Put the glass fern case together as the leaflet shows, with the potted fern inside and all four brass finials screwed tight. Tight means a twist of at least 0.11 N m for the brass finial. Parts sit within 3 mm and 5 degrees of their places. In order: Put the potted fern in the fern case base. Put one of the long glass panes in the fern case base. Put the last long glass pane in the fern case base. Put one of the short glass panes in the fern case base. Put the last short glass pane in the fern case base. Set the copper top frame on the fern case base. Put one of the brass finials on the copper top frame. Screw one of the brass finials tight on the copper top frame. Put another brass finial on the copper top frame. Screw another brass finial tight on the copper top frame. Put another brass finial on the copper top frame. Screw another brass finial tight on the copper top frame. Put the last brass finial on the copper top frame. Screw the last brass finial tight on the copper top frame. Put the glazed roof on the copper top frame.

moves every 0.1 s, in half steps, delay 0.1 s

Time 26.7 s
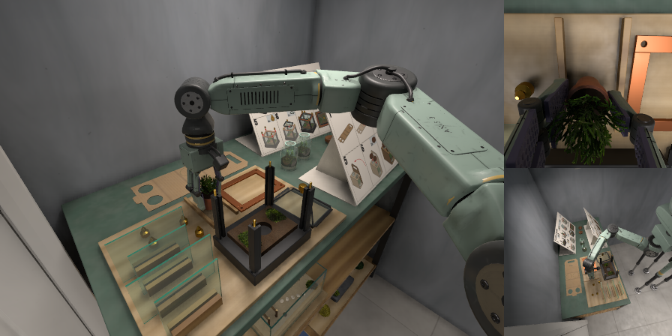C532 R468594370500600500574500567048e558532365

R535412469e534450487
R556428452e553456488
R572458441e569468489
R581482433e577482489
R582500431e577490489
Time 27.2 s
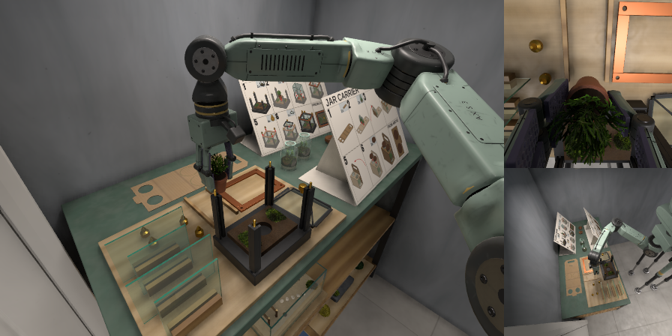C532 R481575359499600501574500567048e573521362

R582510431e575518498
R579520434e566540503
R567528444e555536501
R540534466
R515534485
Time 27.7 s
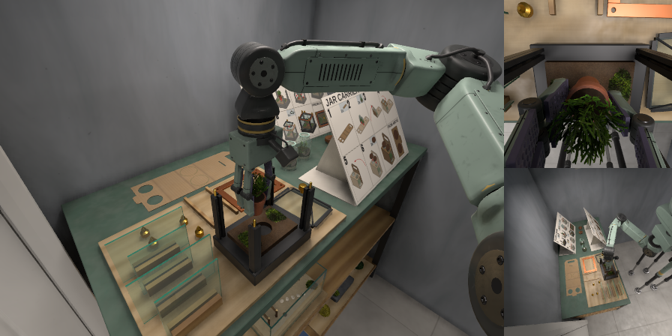C532 R500579343499600501574500567048e589527361

R502524498
R500510500
hold
hold
R500508500
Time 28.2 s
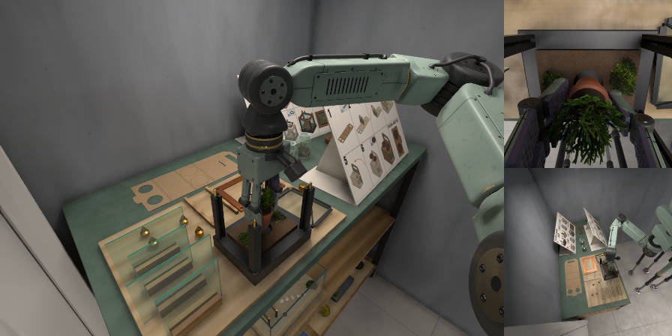C532 R501583342500600500574500567048e589528362

R502516500
R502522500
R502524498
R500522498
R500518500
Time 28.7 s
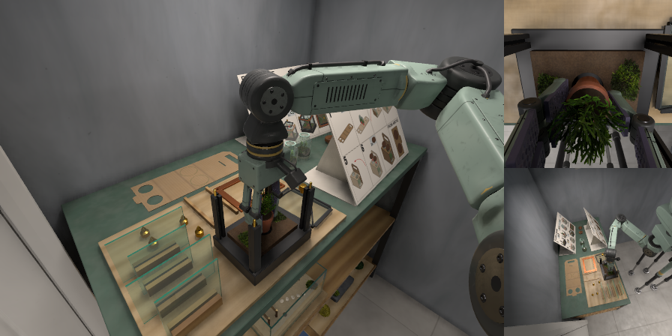C532 R501588342500600500574500567048e589531363

R500510500
hold
R500500500
hold
R500500500500500500519
hold
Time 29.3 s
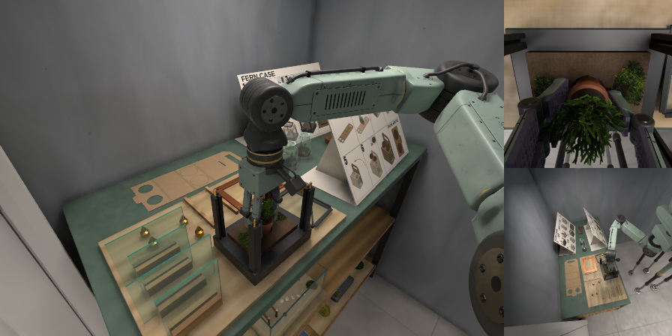C532 R501590342500600500574500567048e589532363

hold
hold
hold
hold
hold
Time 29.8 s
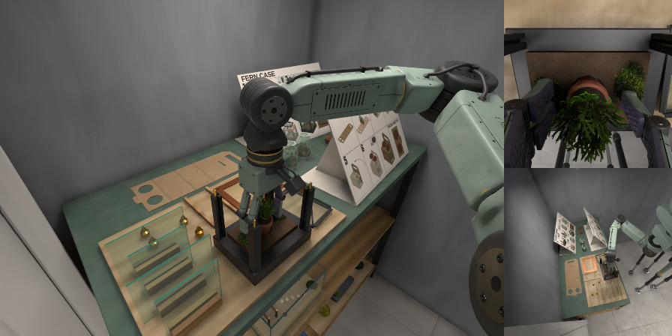C532 R501590342500600500574500567070e589532363

hold
R500484500
R500462500e503478493
R500430500e502464489
R498408498500496500500e496460489
R488398490500482500500e480462492
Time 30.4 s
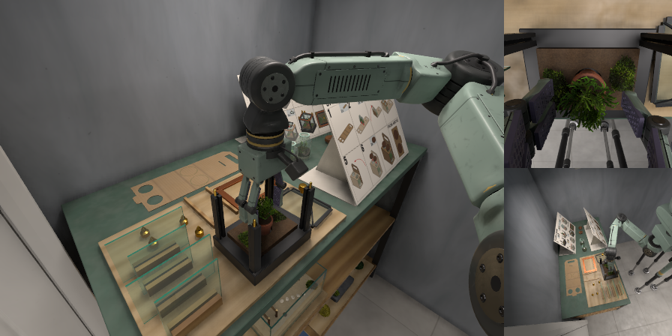C532 R501580342500600500574500567070e589528361

R473406479500464500460e461468497
R461436469500448498460e442484507
R454464464500438498460e433496511
R452486462500436500464e431510513
R452492462500434500500e431514511
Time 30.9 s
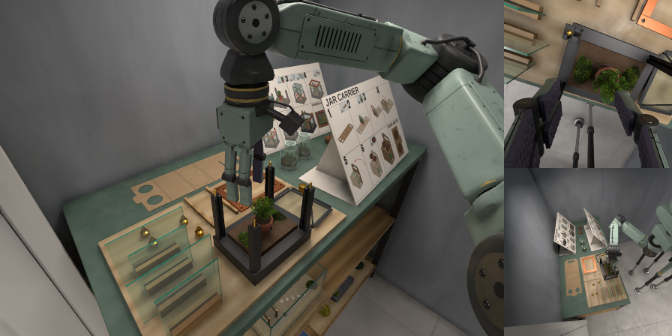C532 R493562335500600500542500591052e579521361

R452496462500434500500e431514509
R452498462500434500500e430514506
R452498461500436500500e431514503
R454498462500436500500e433512499
R452498461500434500500e439494491
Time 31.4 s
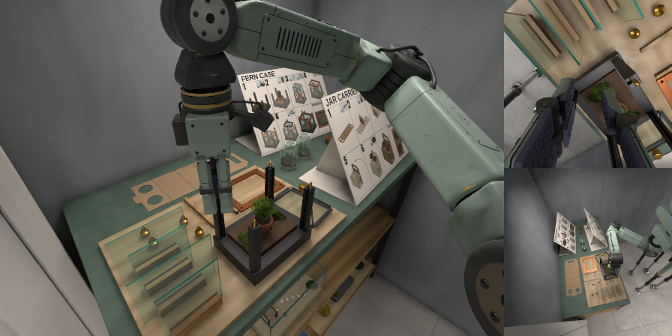C532 R481561325500600500484500599028e560525363

R452504462500436500500e446484486
R456520464500440500500e449502491
R461536469498446502500e453524497
R473544479498464502500
R490540492500484502500
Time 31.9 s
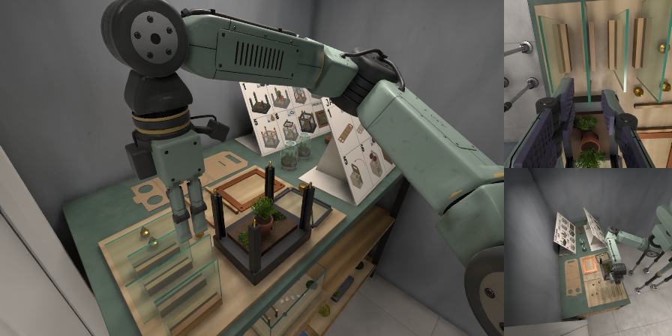C532 R469567316500600500434501575028e544527361

R500524498
R500508500
hold
hold
R500510500
R500524500500500500490
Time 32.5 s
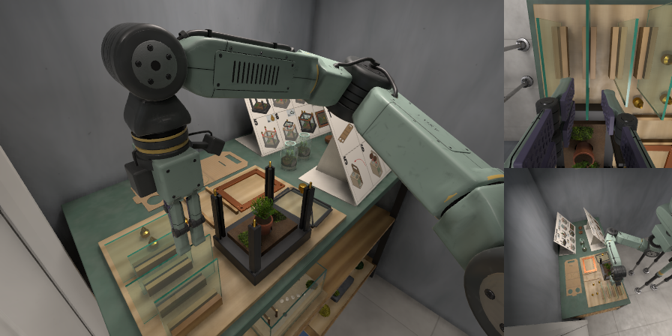C532 R469571315500600500433500574028e544530362

R500536500
R502542500
R502538500e503516506
R500528500e503510504
R500514500e502502502
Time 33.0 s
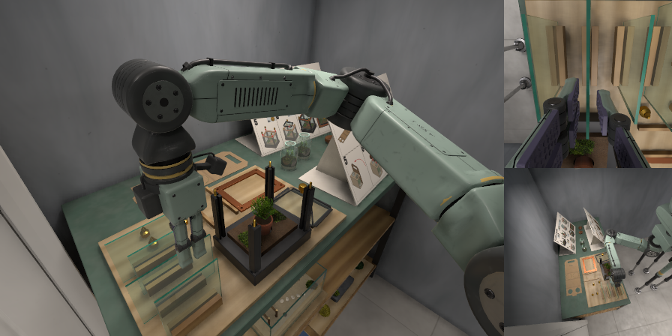C532 R469579315500600500433500574018e544534363

hold
hold
R500500500500500500482
hold
hold
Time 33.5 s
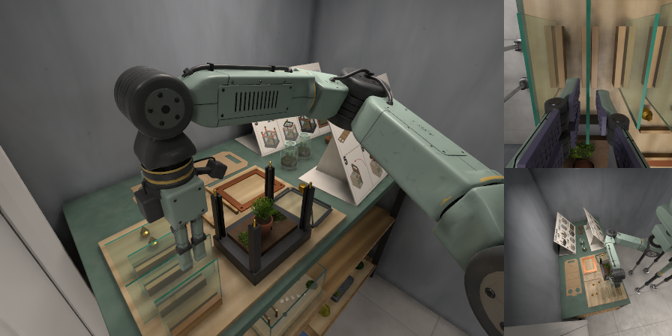C532 R469581315500600500433500574010e544534363

hold
hold
hold
hold
hold
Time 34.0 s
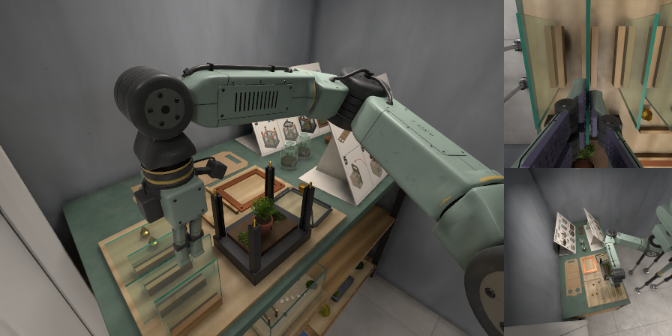C532 R469581315500600500433500574002e544534363

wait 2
R500484500
R502464500
R504436501
R511414504e508460490
R525400512e522452490
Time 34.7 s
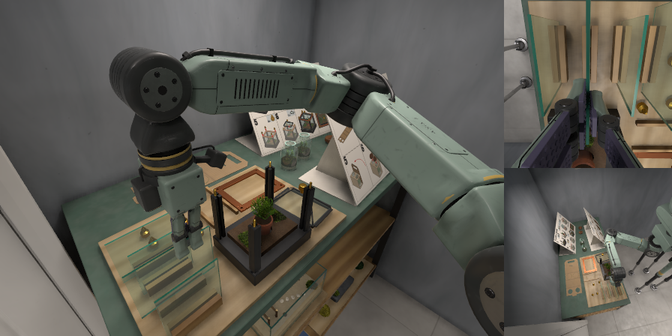C532 R469571316500600500433500574002e545529362

R542404518e538458495
R560416527e553470500
R572430533e570476503
R583444537e593466496
R589450540e600470493
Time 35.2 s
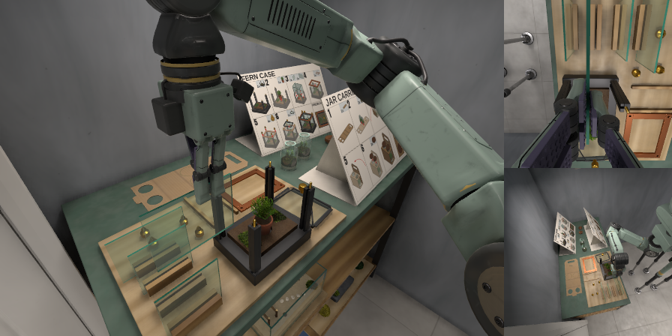C532 R483549322499600500432500574002e561520361

R592452541e593488494
R590454542e593486486
R590456542e597480477
R585462537e586490479
R567486530e572498482
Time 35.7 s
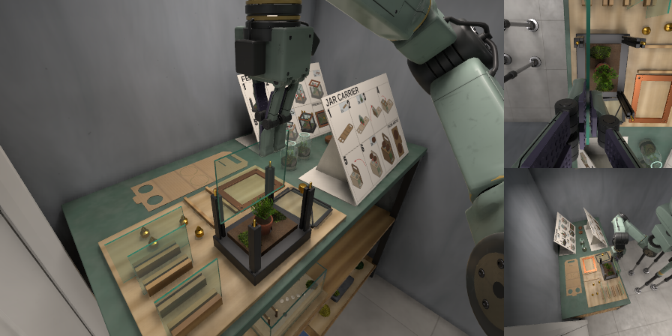C532 R507537333499600500433500574002e586516358

R545514522e561498480
R525530512e540504488
R509530504e520510498
R500520502
hold
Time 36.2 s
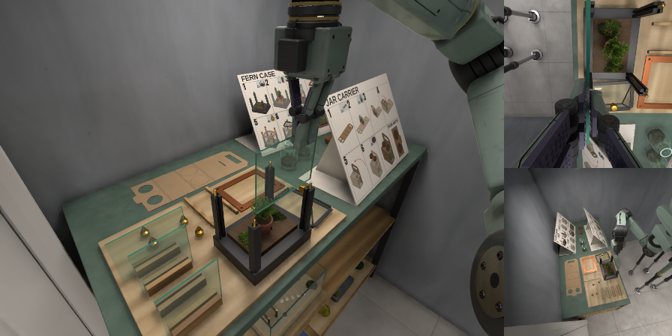C532 R515541337500600500432500574002e595517356

hold
hold
R500506500498500498500
R500512500
R498518500498500498500
R498518500
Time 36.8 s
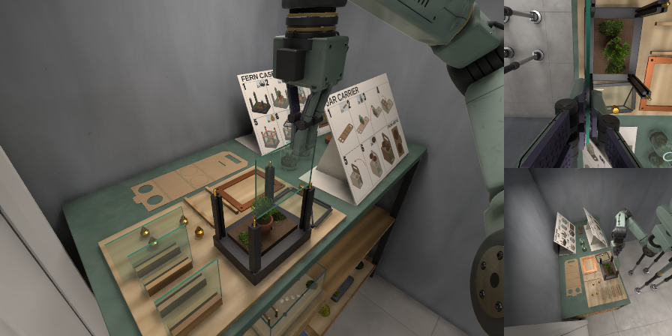C532 R515543337501600499432501574002e595519356

R500518500
R500516500
R500510500
hold
hold
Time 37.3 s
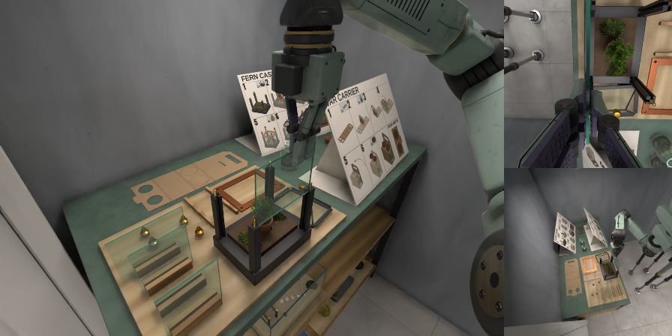C532 R515547337501600499433502574002e595521357

hold
R500512500
R500530500e510508500
R500550500e522496490
R500564500e526498489
R500570500e520516498
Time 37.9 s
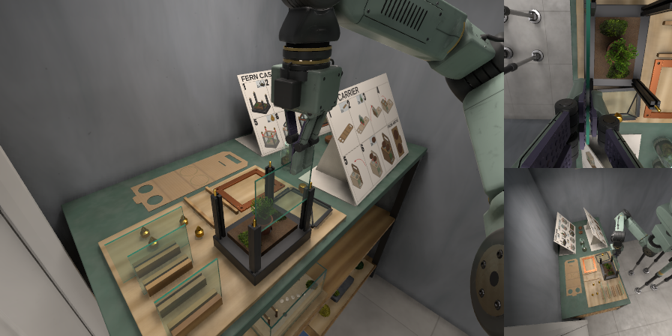C532 R515554337501600499433502574002e599521356

R500570500e511528506
R500562500e507528507
R500550500
R500538500
R500526500
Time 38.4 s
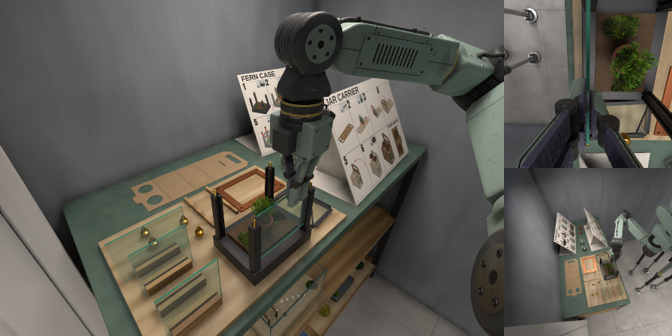C532 R515570337501600499433502574002e601526357

R500512500
hold
hold
R500502500500500500510
R500502500500500500509
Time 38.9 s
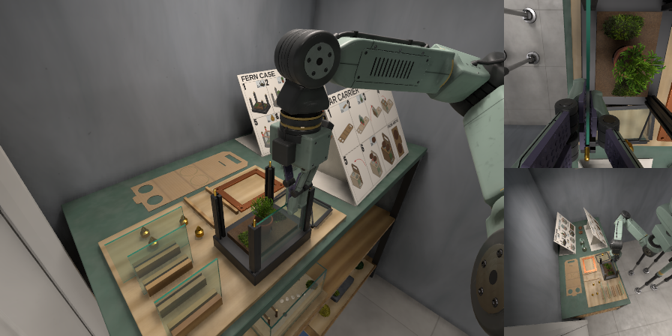C532 R515573337501600499433502574002e601528358

hold
hold
hold
hold
hold
hold
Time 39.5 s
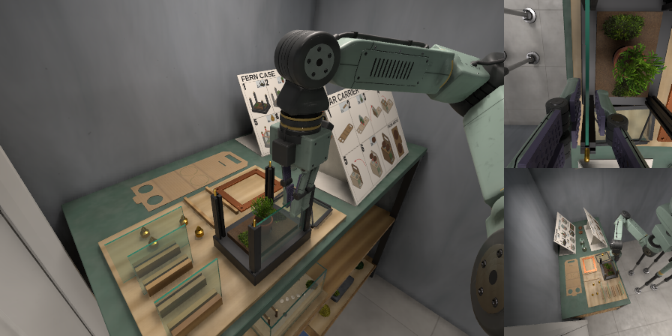C532 R515573337501600499433502574015e601529358

R500482500
R498462500
R482436500e475462497
R457424498500500500513e451448499
R424444496e420450507
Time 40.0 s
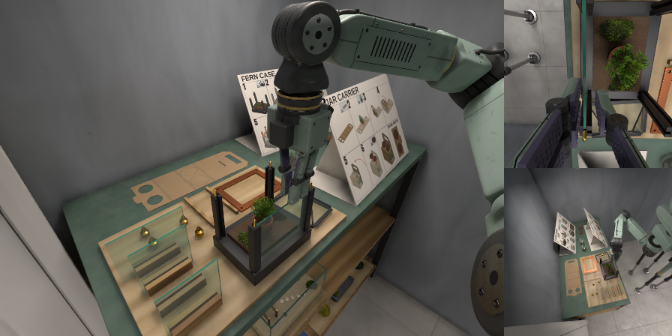C532 R512563337501600499433501574015e599525357

R399478495e398462512
R385498496e388472512
R381504497e385480508
R383504496502500502500e386486502
R381506495e383510504
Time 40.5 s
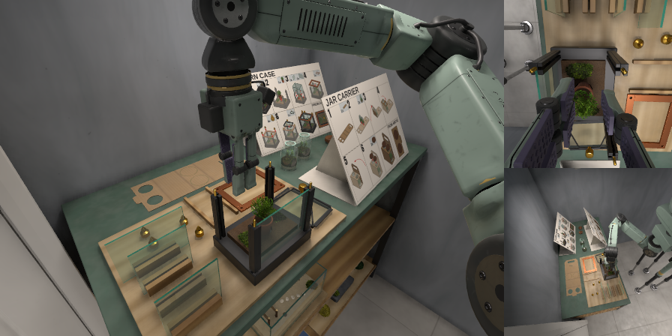C532 R486559336502600498433503574028e573515359

R383506496503502504500e382528503
R381510497e385526494
R391528497e402518487
R412546497
R445552499
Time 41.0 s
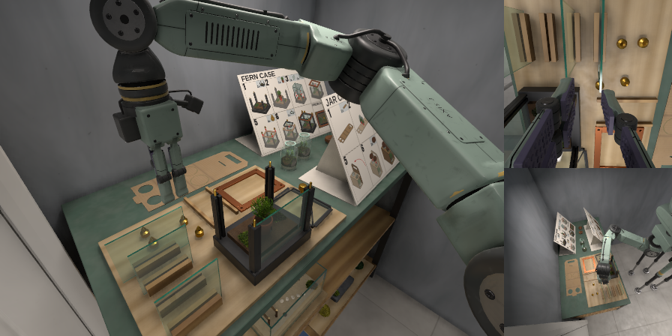C532 R455564334501600499433501574028e540520357

R475546499
R496528501
R500512500
hold
hold
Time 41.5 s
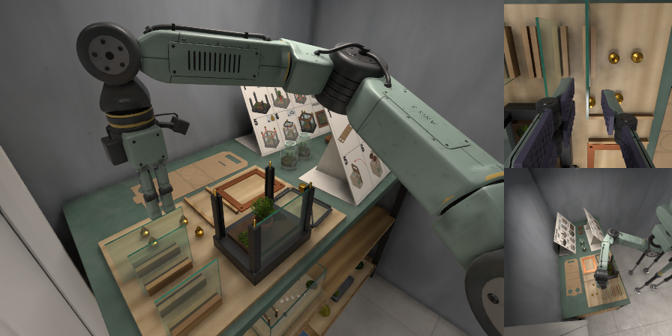C532 R452570334501600500433501574028e538523358

R500510500
R500522498500498500490
R500536498e503512506
R502542498e505514507
R502538500e505514507
R500528500
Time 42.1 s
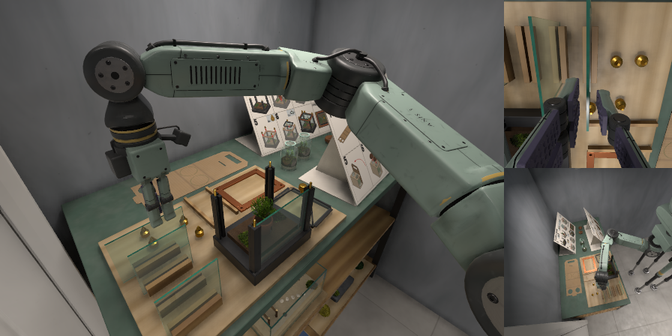C532 R452578334500600500433500574018e538527359

R500516500
hold
hold
R500500500500500502482
hold
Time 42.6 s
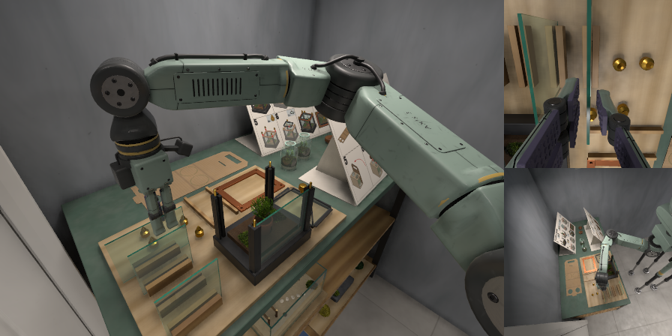C532 R452581334501600500433501574018e538528359

hold
hold
hold
hold
hold
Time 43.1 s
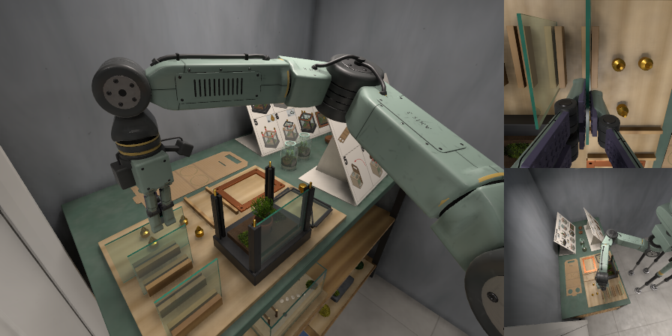C532 R452581334500600500433500574003e538528360

hold
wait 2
R500484500
R500464500
R504434501
R511412506e508458486
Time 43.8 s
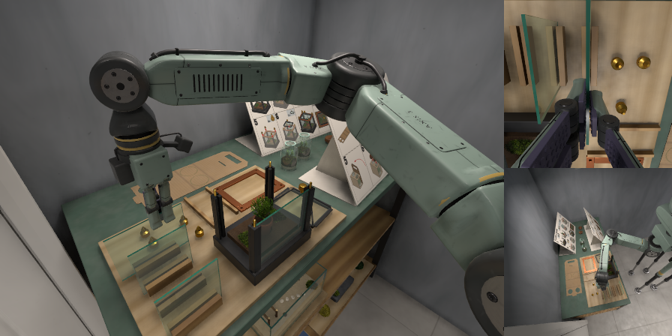C532 R452577334500600500432500574002e538527359

R525402513e520452488
R539404521e533456492
R557418530e549466499
R570428535498500498500e562474502
R581440541e570482505
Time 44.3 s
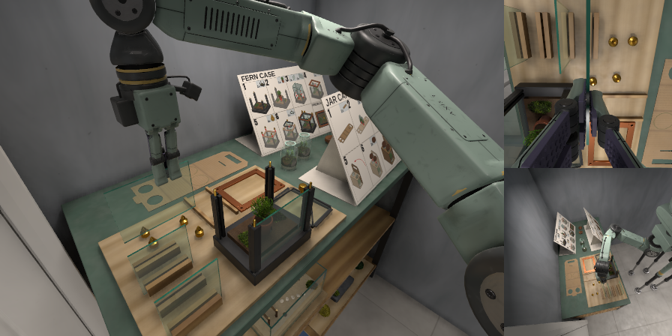C532 R462552339500600500432500574002e549515357

R584450543e572486504
R588452546e576490504
R588454546500500498500e573492500
R588454546e569494499
R582460543e562496496
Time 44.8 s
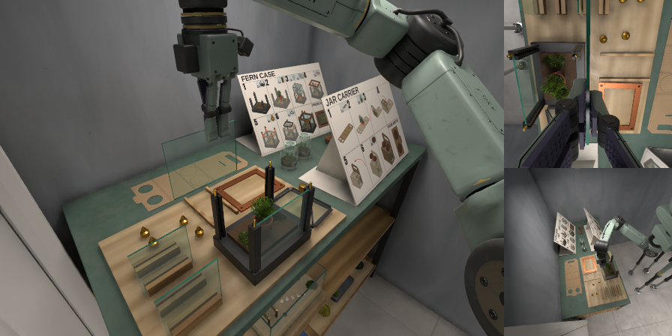C532 R484539351500600499432501574002e569513358

R563486533e553506500
R545514524e542516504
R523530514500500498500e526520507
R509532506e513516506
R502520500
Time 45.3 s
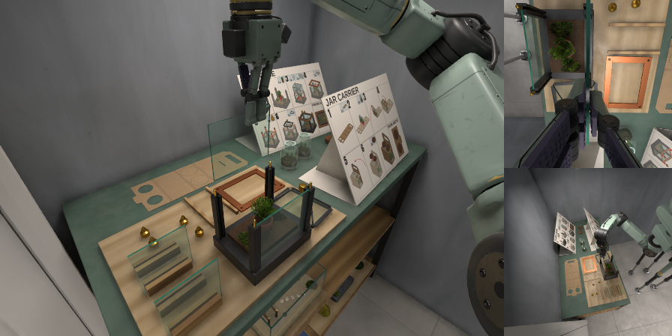C532 R497539357501600499432501574002e578516359

R500506500
hold
hold
R498508498
R498514498
R500518498
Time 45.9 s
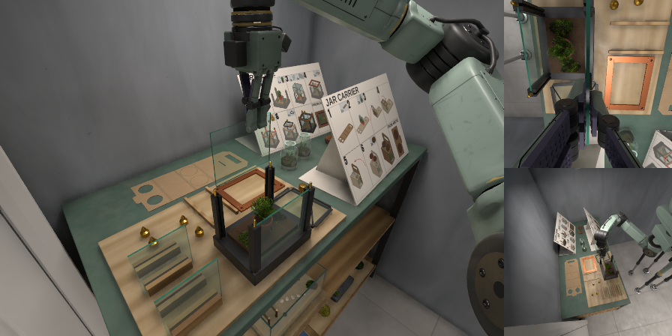C532 R496542357501600499433501574002e579517360

R502518500
R500518500
R500516500
R500510500
hold
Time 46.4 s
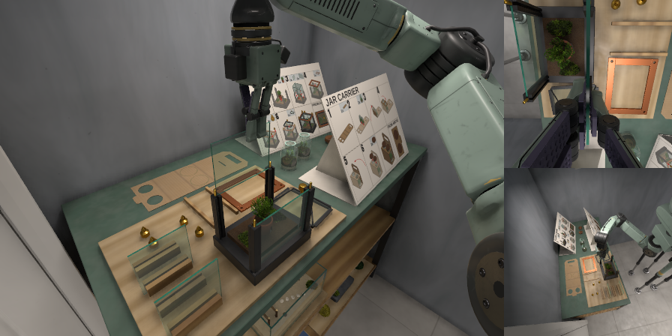C532 R496547357501600499432501574002e580520361

hold
R500514500
R500530500
R500552500e509520506
R500562500e512526508
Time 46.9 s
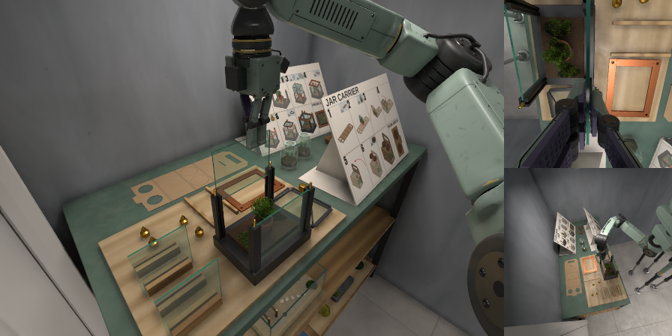C532 R496551357501600499433501574002e580521361

R500570500e512534510
R500570500e512532508
R500564500e515512501
R500550500e515494495
R500536500e511492496
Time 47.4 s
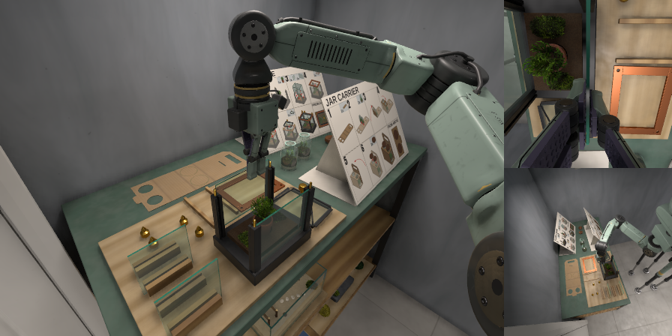C532 R496570357501600499433502574002e584527363

R500526500
R500512500
hold
hold
R500502500500500500510
R500502500500500500509
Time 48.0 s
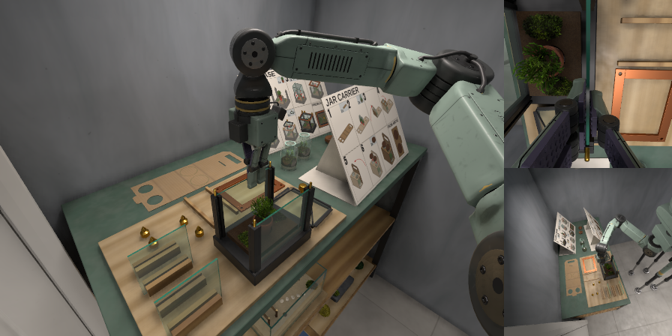C532 R496573357501600499433501574002e585527363

hold
hold
hold
hold
hold
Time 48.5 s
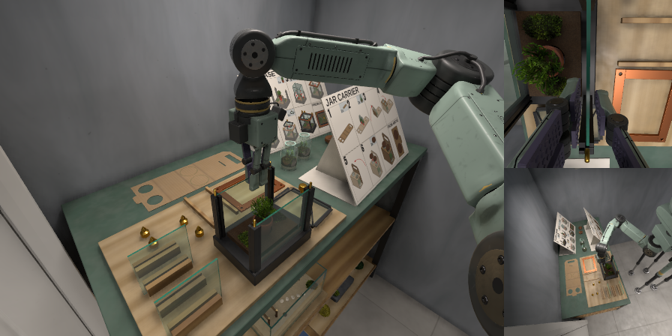C532 R496573357501600499433501574015e585528363

hold
R500486500
R500470500
R493446493
R480430483500500500513e474462491
R461440465e453456491
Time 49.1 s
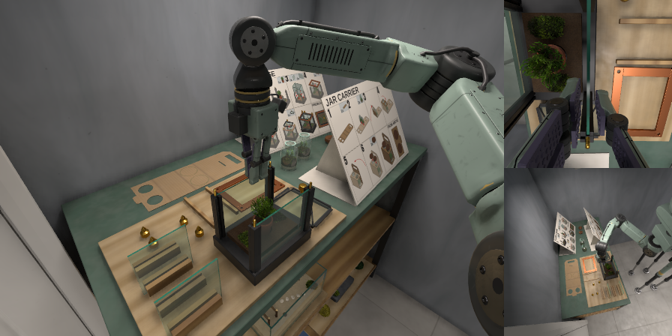C532 R495566356501600499433501574015e582523361

R439462447e434464495
R427488437e422476497
R424500433e420482495
R424504433e419484493
R424504433500500502500e418486489
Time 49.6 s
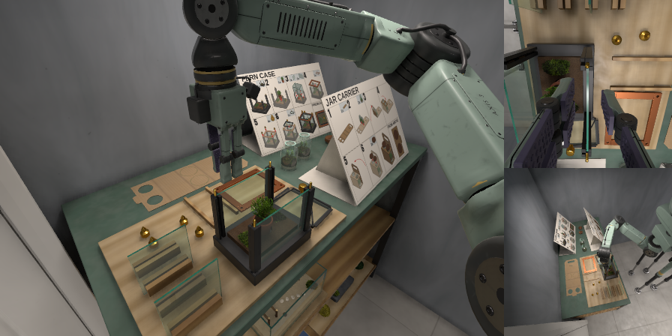C532 R479559341501600499433501574028e562516360

R424506433e413506492
R424512435e409524495
R436532445500500502500e422528495
R451548457e446524496
R473548475e471520499
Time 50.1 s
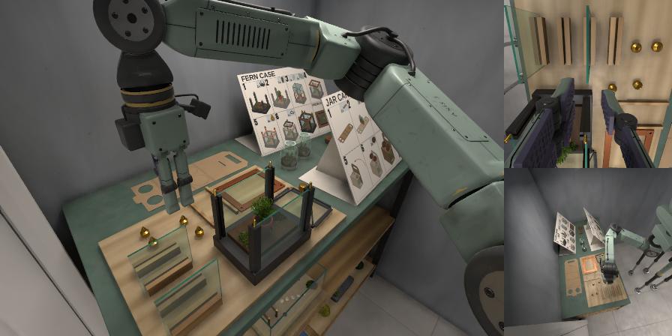C532 R460564325501600500433501574028e541520358

R490538492
R500520498
R500506500
hold
hold
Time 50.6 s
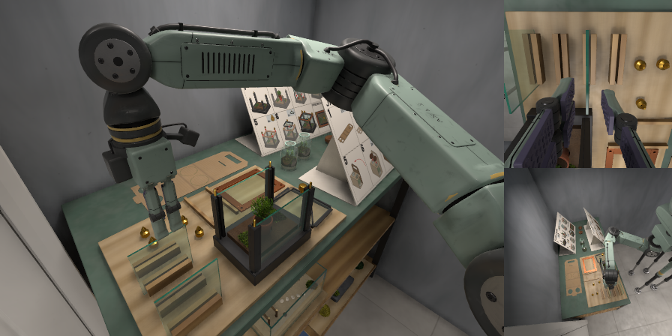C532 R458570323500600500433500574028e540522358

R502510500
R502522500500500500490
R502536500
R500542500
R500538500e501512506
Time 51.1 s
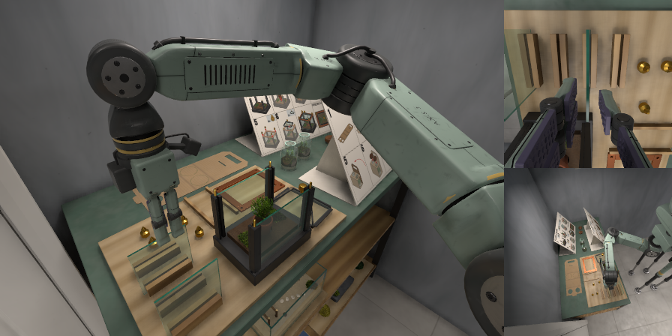C532 R458576323500600500433500574019e540524359

R500528500
R502514498
hold
R500500500
R500500500500500500482
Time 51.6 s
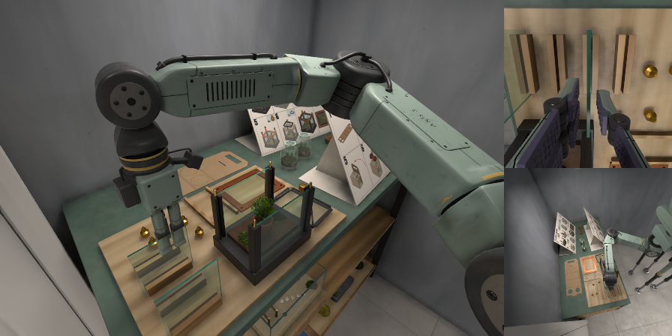C532 R458581323500600500433500574018e540526360

hold
hold
hold
hold
hold
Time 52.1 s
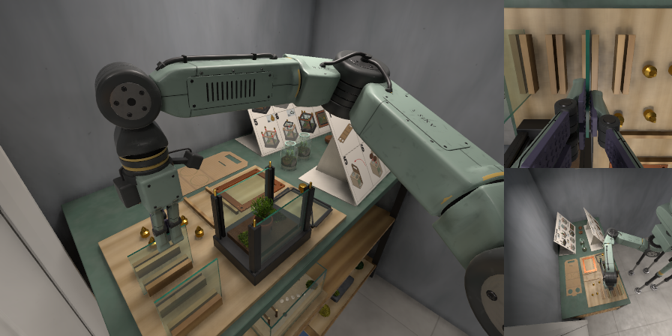C532 R458581323500600500433500574003e540527360

hold
hold
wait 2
R500484500
R500464500
R502432502500502500500e504468489
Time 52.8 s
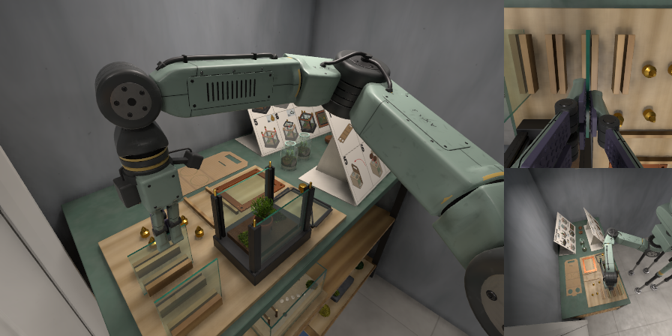C532 R458580323500600500433500574002e541526360

R507410503500506500500e507456484
R516396509500512500500e517448482
R527396513500520500500e528448484
R543406520500534500500e544452487
R558412527500544498500e552470496
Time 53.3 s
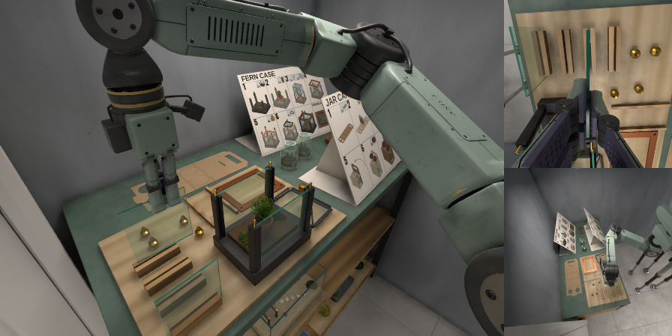C532 R461557324500600500439500579002e544515356

R572430535500554498500e560488505
R577448538500558498500e572488504
R581464539500562498500e585480498
R583476541498562498500e592480492
R581486541498562500500e593484488
